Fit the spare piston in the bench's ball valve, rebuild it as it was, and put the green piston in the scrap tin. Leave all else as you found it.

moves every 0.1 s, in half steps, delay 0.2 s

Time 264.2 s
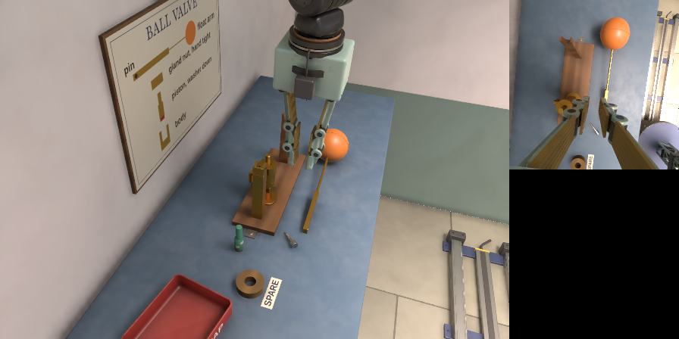C538 R527628423501600507594501467023e575461348

R522562497505498495500
R508544499
R504526497
R502512500502500500500
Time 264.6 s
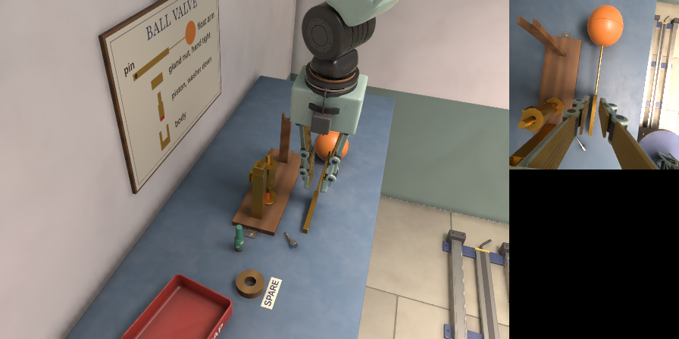C538 R535642423503599511595500468023e575465353

hold
R500500500
hold
hold
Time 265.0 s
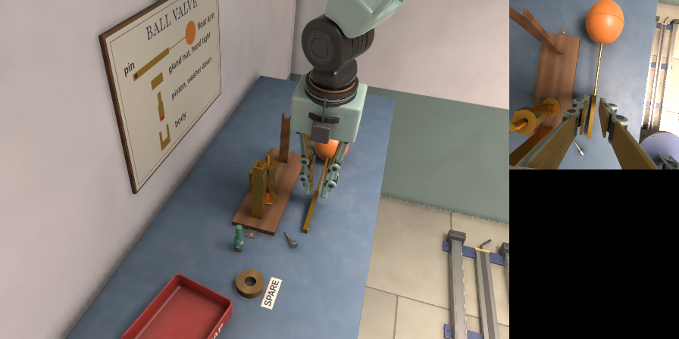C538 R535644423503599512595500468023e573467354

R500510500
R498520500
R498530500
R498532500
R500528500
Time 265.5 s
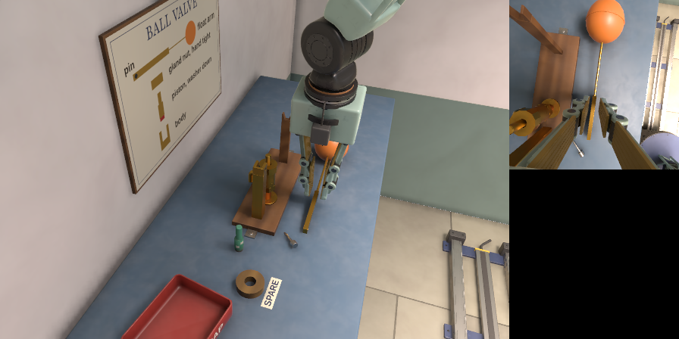C538 R535646423504599512595500468023e573468355

R500522500
hold
R500502500
hold
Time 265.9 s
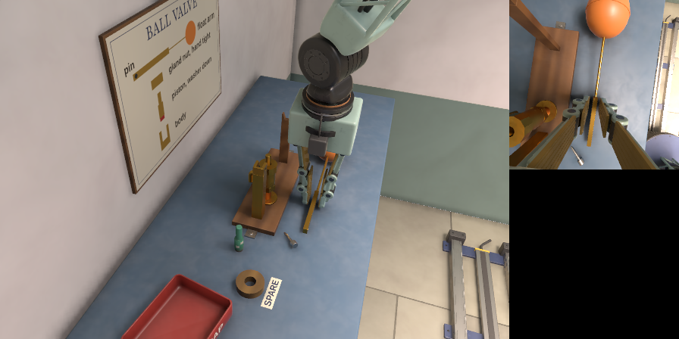C538 R535652423504599512595500468023e571472357

R500500500500500498477
hold
hold
hold
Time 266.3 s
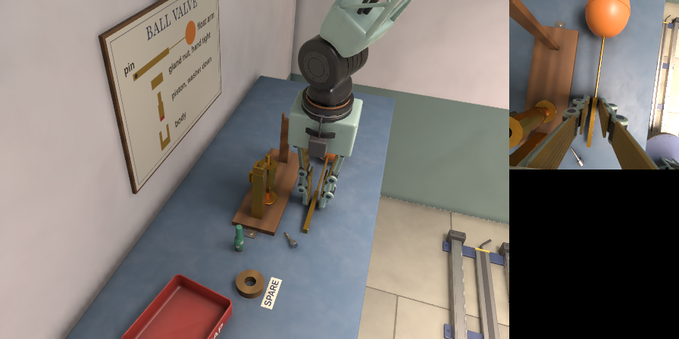C538 R535652423504599512595500468021e571472357

hold
hold
hold
hold
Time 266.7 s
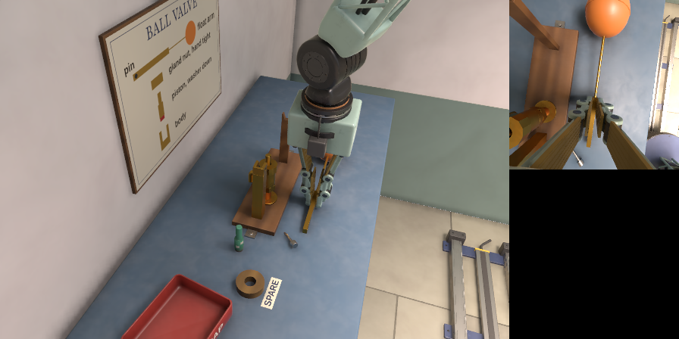C538 R535652423504599512595499468008e571472357

R500488502
R498474502
R488448504498500502500
R477428507496500503500
R465412513492500501500
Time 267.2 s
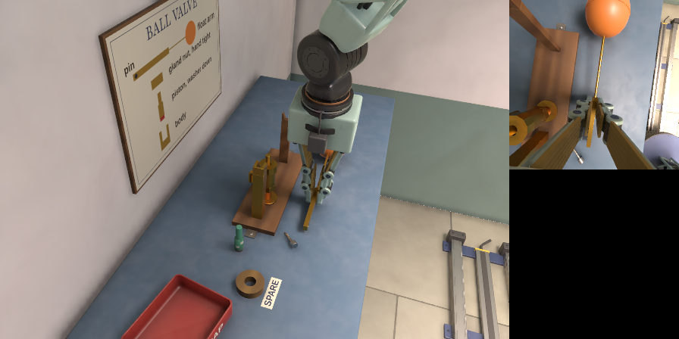C538 R534649423504599512595499468008e571471356

R456406518492500503500
R450406519492500503500
R448408519494500503500
R446414520496500503500
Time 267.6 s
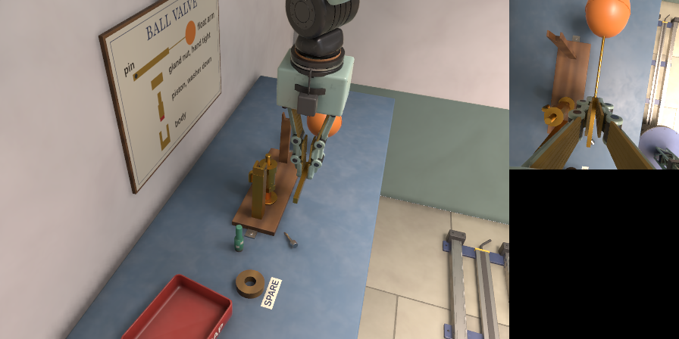C538 R527632426503600507595499468008e573465352

R448422519496500503500
R454440517495500505500
R458462516
R469492512496500503500
